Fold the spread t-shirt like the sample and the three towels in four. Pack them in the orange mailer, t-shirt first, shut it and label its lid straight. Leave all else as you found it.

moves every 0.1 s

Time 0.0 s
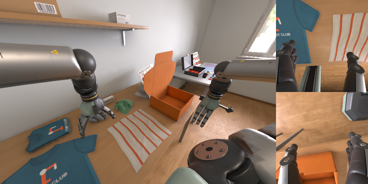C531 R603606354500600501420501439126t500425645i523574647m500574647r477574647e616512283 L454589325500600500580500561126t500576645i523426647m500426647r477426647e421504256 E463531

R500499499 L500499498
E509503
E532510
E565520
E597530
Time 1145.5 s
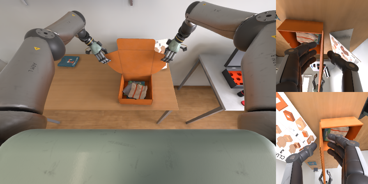C560 R552620394466594501497500400026t500478645i523522647m500521647r477521647e587536318 L441626397550586498504500600026t500523645i523479646m500479647r477478647e422548322 E500560

Rt500501500i500498500r500499500 Lt500493498i500504499m500504499r500503499
Rt500502500i500498500m500498500r500498500 Lt500498500i500503500m500503499r500503500
Rt500504500i500496500m500496500r500495500 Lt500496500i500505500m500506499r500505500
Ri500495500m500496500 Lm500504500
Rt500501500i500499500m500499500r500499500 Lt500500501i500501500m500500501r500501500
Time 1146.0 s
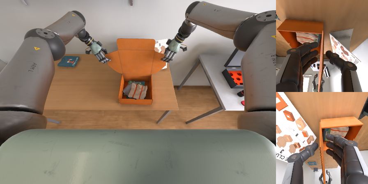C560 R552620394466594501497500400018t500482645i523518647m500517646r477516647e587536318 L441626397550586498504500600016t500518644i523483646m500484646r477482646e422548322 E500560

Rt500505498i500497499m500498499r500498499 Lt500497499i500502500m500501500r500502500
Rt500501500i500499500m500499500r500499500 Lt500499500i500501500m500501500r500501500
Rt500502500 Lt500498500
Rt500506498i500497499m500497499r500497499 Lt500493498i500503499m500504499r500504499
Rt500500501i500499500m500500501r500499500 Lt500500501i500501500m500501500r500501500
Rt500502500i500496500m500497500r500496500 Lt500498500i500504500m500504500r500504500
Rt500502501m500497501 Lt500498501m500504500r500504500
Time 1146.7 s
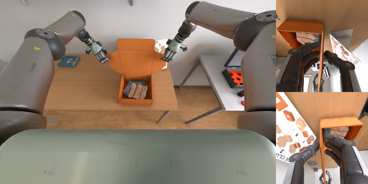C560 R552620394466594501497500400012t500486644i523514646m500515647r477513646e587536318 L441626397550586498504500600010t500515644i523486646m500487646r477486646e422548322 E500560

Ri500496500m500495500r500496500 Lt500496500i500504500m500504500r500504500
Rt500499500i500501500m500500501r500501500 Lt500499500i500501500m500501500r500501500
Rt500504498i500498499m500498499r500498499 Lt500494498i500503499m500503499r500503499
Rt500510496i500495498m500495498r500495498 Lt500499500i500502500m500501500r500502500
Rt500514494i500492498m500492497r500492498 Lt500496498i500502499m500502499r500502499
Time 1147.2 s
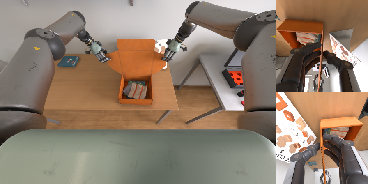C560 R552620394466594501497500400003t500490643i523511646m500511646r477510646e587536318 L441626397550586498504500600002t500510644i523490646m500491646r477490646e422548322 E500560

Ri500493498 Lt500492497i500504499m500504499r500504499
Rr500494498 Lt500488495i500505498m500506498r500505498
Ri500494498r500494498 Lm500506498r500505498
Rt500510496 Li500505498m500507497r500506498
Lt500490495
Li500506498
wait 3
Rt500511495m500495498r500493497
R500499497 L500498495
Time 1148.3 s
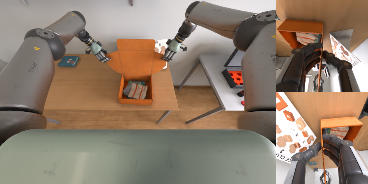C560 R552620394466594501497499400000t500492643i523509646m500509646r477508646e587536318 L441626397550586498504500600000t500508643i523492645m500492646r477491646e422548322 E500560

hold
hold
hold
L501498496
R500499496501502500500 L501499495501498500500
R499499494501504500500 L501500493500495500500e488501498
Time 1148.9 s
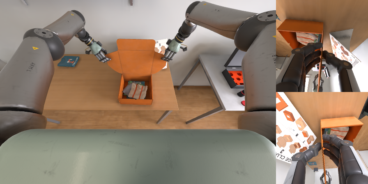C560 R552620394466594501496500400000t500492643i523509646m500509646r477508646e589536318 L441626397550587498503500600000t500508643i523492645m500492646r477491646e421548321 E500560

R499499492500507500500 L501500488499493500500e474502492
R499499490500509500500 L501500486500491500500e459507487
R498499489500511500500 L501499486500489500500e455509482
R497499489500512500500 L502499486500488500500e460509481
R498499488500514500500 L504498485500487500500i500504498r500507497
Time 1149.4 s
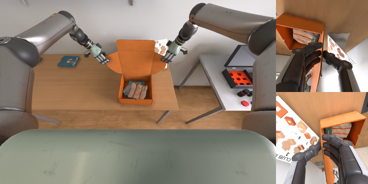C560 R552620390467594507478500402000t500492643i523508645m500509646r477509646e599537314 L441626392549587508484500599000t500508643i523493645m500492646r477491646e398551312 E500560

R497498487500515500500 L505498485500485500500
R496498487500516500500 L506498485500484500500
R494499487500516500500r500490496 L507498485501484499500
R493499488500516500500 L508499486500484499500
R491499488500516501500 L509499487500484500500
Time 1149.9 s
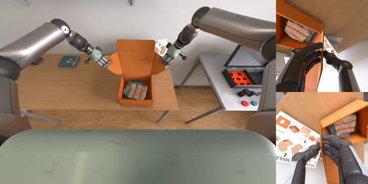C560 R550620385470594516453500412000t500492644i523507645m500508646r477509646e608540309 L442625386545587521459500591000t500508643i523494645m500492646r477491646e382557300 E500560

R491499489500516501500 L510499487500484500500
R491499489500516500500 L511498487500484499500
R491499489500516500500 L511499488500484499500
R490499490500516500500 L511499489500485500500
R490499491500516500500m500496499r500493497 L512499490500485500500
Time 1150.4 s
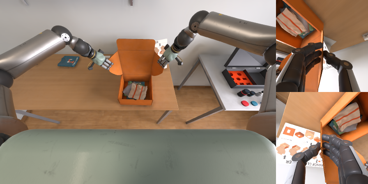C560 R546620379477594525426500432000t500492644i523508645m500508646r477508646e611542307 L447625380536587534431500572000t500508643i523493645m500492646r477492646e377560295 E500560

R490499492500514500500e494497504 L512499491500486500500
R491500492500513500500e493499505 L512499492500487500500
R491499493500513500500e493500505 L511499492500488500500
R492499495500510500500 L509499494500490500500
R496499497
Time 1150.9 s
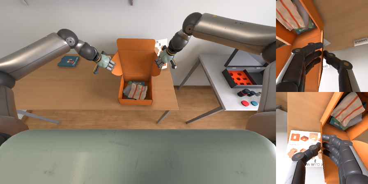C560 R541620376483594530412500452000t500492644i523508646m500508646r477508646e609541309 L451625376527587542415500553000t500508643i523493645m500492646r477492646e378561295 E500560

hold
R499499499500500500500 L502499499
hold
hold
hold
R497499497500504500500 L504499497500496500500
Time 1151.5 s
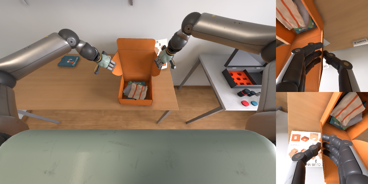C560 R541620376484594530412500453000t500492644i523508646m500508646r477508646e608541309 L452625376526587542415500553000t500508643i523493645m500492646r477492645e378561295 E500560

R494499495501508500500 L507499495500492500500
R492499494501510499500 L510499494501489500500
R491499494500513499500 L512499494501487501500
R489499494500515500500 L513499494500486501500
R488499495500515500500e480493511 L514499495500485501500
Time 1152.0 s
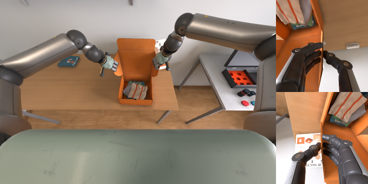C560 R537620374491594533404500473000t500492644i523508646m500508646r477508646e604541312 L456625374516587547406499534000t500508643i523493645m500492646r477492646e383562300 E500560

R488499495500516499500e477485511 L515499495500484501500
R488499496500516499500e474485511 L514499496500483501500e526490522
R488499496500516499500e473486511 L514499497500483501500e528484524
R488499497500516499500e471486510 L514498498500484501500e529483522
R489500498500515499500e470486509 L514498498500485501500e530483520
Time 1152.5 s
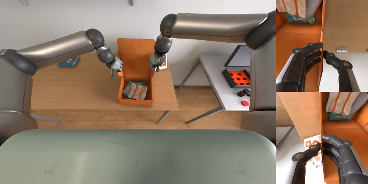C560 R531620373502594534400501503000t500492644i523508646m500508646r477508646e591533317 L463625373501587549400499504000t500508643i523493645m500492646r477492646e395557310 E500560

R490499499500514499500e472487507 L512498499500486501500e529483518
R491499498500512499500e475490506 L511498499500488501500e527486516
R493500499500510499500e478493505 L509498499500490501500e523489513
R494499499500507500500e484495503 L507498500500492500500e518490508
R496499499500505500500e488496502 L504498499500495500500e513492506
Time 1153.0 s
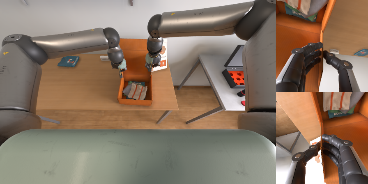C560 R526620373510594532403503523000t500492644i523508646m500508646r477508646e580527319 L468625373490587548401498483000t500508643i523493645m500492646r477492646e408549317 E500560

R498500499500503500500e493497501 L502498499501497500500e507496503
Re496500501
L501499498500500500500
hold
hold
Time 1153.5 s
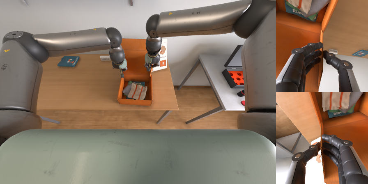C560 R526620373511594532403502525000t500492644i523508646m500508646r477508646e578526319 L469625373489587548402498481000t500508643i523493645m500492646r477492646e409548318 E500560

R500500496502500500500 L501499496502500500500e500498501
R500502493504500500500 L500501494503500500500e500494501
R500503490505500499500 L500503491505500500500e499496501
R500504488506500499500 L500504489507500500500e499498501
R500505487507500500500 L500505488507500500500i500503499r500507497e500499501
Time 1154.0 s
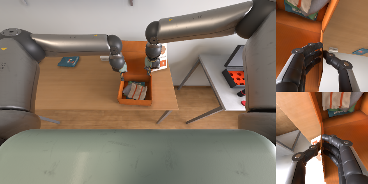C560 R526621370511592538403501525000t500492644i523508645m500508646r477508646e579526319 L468627370489583554402499481000t500508643i523493645m500492646r477492646e408546318 E500560

R500506485508500500500e497498500 L500506487508500500500e501499500
R499507484509500500500e492493500 L500507486509500499500e503497501
R499508484509500500500e491497501 L500508486509500499500e506495502
R499509484509500499500 L499509486509500500500e511494504
R499509485509500499500 L500510487509499500500e516497505
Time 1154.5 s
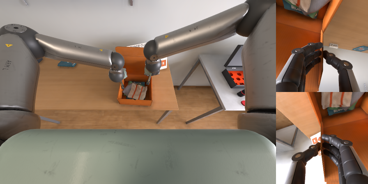C560 R525625363512584553403498525000t500492644i523508645m500508646r477508646e577525319 L468631364490574567402503481000t500508643i523493645m500492646r477492646e411544319 E500560

R500509486509501499500 L500510488509499500500e518500506
R500509487508501500500 L500509489508500500500e518501505
R499509489507500500500 L500509490507500499500e517504505
R500507490506500499500e483504501 L500507491506500500500e516505505
R500503494505500499500e482495501 L500503495505500500500e516500504
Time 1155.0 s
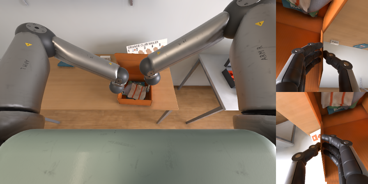C560 R525630357513575565403495525000t500492644i523508645m500508646r477508646e569527321 L468636359490563577402507482000t500508643i523493645m500492646r477492646e420545322 E500560

R499502495503500500500e486496500 L500503495503500500500e512498503
Re493498500
R500500498
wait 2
R500499499
Rt500512494i500496499r500492497
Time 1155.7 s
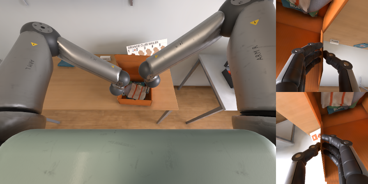C560 R525631356513574566403494525000t500492644i523508645m500508646r477508646e565526321 L468637358490562578402507482000t500508643i523493645m500492646r477492646e424544323 E500560

L500499500
L500500501
hold
hold
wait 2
R500499500 L500500500 B499500500
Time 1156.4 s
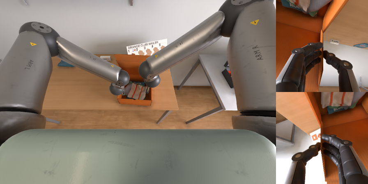C560 R525631356513574566403494525000t500492644i523508646m500508646r477508646e565526322 L467637359490562578402507482000t500508643i523493645m500492645r477492646e423544323 E500560

R500499501 L500500501 B498500500
R500499503 L501500503 B496500500
R500500505 L501500504 B495500500
R500500506 L500500506 B493500500
R500499507 L500500507 B491500500
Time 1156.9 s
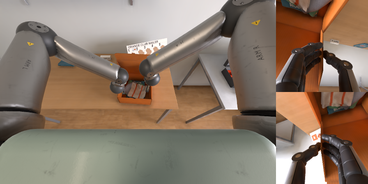C560 R525631359513574566403495525000t500492644i523508646m500508646r477508646e566526322 L467637362490562578402507482000t500508643i523493645m500492645r477492646e422544323 E500560

R500499509 L500499508 B490500500
R500499510 L500499509 B489500500
R500499511 L501499511 B488500500
R500499512 L501499512e498495500 B487500500
R500499513 L500499513 B486500500
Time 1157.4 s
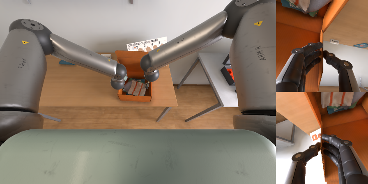C560 R525631366513574566403495525000t500492644i523508646m500508646r477508646e569527322 L468637369490562578402507482000t500508643i523493645m500492645r477492646e419542322 E500560

R500499513 L500499514 B485500500
R499500514e500500500 L500500514 B484500500
R499500515 L500500515 B484500500
R499499515 L500499515 B484500500
R500499515 L501499515 B484500500
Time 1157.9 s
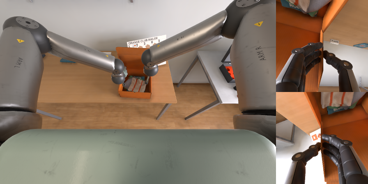C560 R525631375513574566403495525000t500492644i523508646m500508646r477508646e570527322 L468637377490562578402507482000t500508643i523493645m500492645r477492646e418540322 E500560

R500499515 L501499515e503498502 B483500501
R500499514 L501499515e504496501 B484500501
R500499514 L500499514 B484500500
R500500514 L500499513 B485500500
R500500513 L500500512 B486500500
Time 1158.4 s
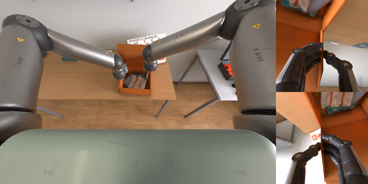C560 R525631383513574566403495525000t500492644i523508646m500508646r477508646e570529322 L468637386490562578402507482000t500508643i523493645m500492646r477491646e419539322 E500560

R500499512 L500499512 B487500500
R499499511 L500499511 B487500500
R500499510 L500499510 B488500500
R500499508 L500499508t500489495i500502500m500506498r500508497 B491500500
R500499507 L500499506 B492500500
